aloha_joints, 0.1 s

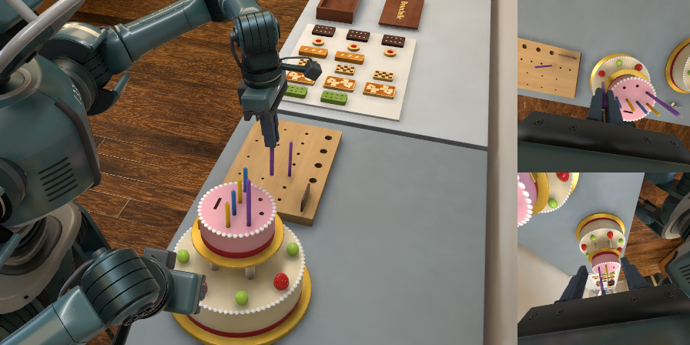R joints 89 73 -64 112 -53 86 -45, 379 -228 1193, 0 61 -79, -100 0 0, 60. L joints 109 38 -85 104 -78 99 -119, 444 137 1181, 14 -1 -99, -11 -99 0, 7. Torso joints 458. Base. Camera 586 -682 1822, -15 74 -66, 98 20 0
[1.900, 0.666, -1.484, 1.815, -1.366, 1.721, -2.074, 0.06, 1.546, 1.278, -1.125, 1.956, -0.923, 1.503, -0.781, 0.54, 0.458, 0.000, 0.000, 0.000]

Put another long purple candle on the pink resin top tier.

[1.935, 0.509, -1.449, 1.709, -1.329, 1.752, -2.071, 0.04, 1.545, 1.279, -1.125, 1.955, -0.922, 1.503, -0.782, 0.54, 0.458, 0.000, 0.000, 0.000]
